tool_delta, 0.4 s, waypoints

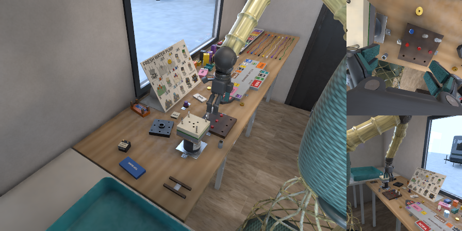R 201 583 794, 0 100 -1, 56 1 83, 112. Base. Camera 744, 0 63 78, 100 0 0

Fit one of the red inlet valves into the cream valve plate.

R498508576499500500500 B500500500
